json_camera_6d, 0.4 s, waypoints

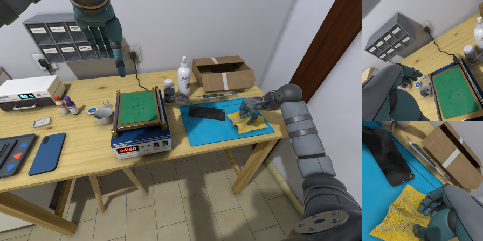R 274 -5 653, 5 70 71, -27 -68 68, 23, tips 15 28 124, 21 66 125, 4 67 125, -12 68 122, -27 70 109. L -153 -144 376, 0 71 70, 40 65 -65, 96, tips 15 12 123, 21 -106 124, 4 -106 125, -13 -107 122, -28 -104 102. Camera 1224, 0 -71 -71
{"right": {"position": [0.274, -0.005, 0.653], "rotation": [-0.962, 0.223, -0.157, -0.269, -0.679, 0.683], "gripper": 0.023, "thumb": [0.015, 0.028, 0.124], "index": [0.021, 0.066, 0.125], "middle": [0.004, 0.067, 0.125], "ring": [-0.012, 0.068, 0.122], "little": [-0.027, 0.070, 0.109]}, "left": {"position": [-0.153, -0.144, 0.376], "rotation": [0.917, -0.280, 0.283, 0.398, 0.646, -0.651], "gripper": 0.096, "thumb": [0.015, 0.012, 0.123], "index": [0.021, -0.106, 0.124], "middle": [0.004, -0.106, 0.125], "ring": [-0.013, -0.107, 0.122], "little": [-0.028, -0.104, 0.102]}}

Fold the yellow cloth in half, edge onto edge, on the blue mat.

{"right": {"position": [0.274, -0.005, 0.655], "rotation": [-0.962, 0.223, -0.157, -0.269, -0.680, 0.683], "gripper": 0.038, "thumb": [0.015, 0.020, 0.125], "index": [0.021, 0.075, 0.126], "middle": [0.004, 0.070, 0.125], "ring": [-0.012, 0.071, 0.122], "little": [-0.027, 0.073, 0.109]}, "left": {"position": [-0.152, -0.144, 0.376], "rotation": [0.917, -0.281, 0.282, 0.398, 0.647, -0.650], "gripper": 0.096, "thumb": [0.015, 0.012, 0.123], "index": [0.021, -0.106, 0.124], "middle": [0.004, -0.106, 0.125], "ring": [-0.013, -0.107, 0.122], "little": [-0.028, -0.104, 0.102]}}
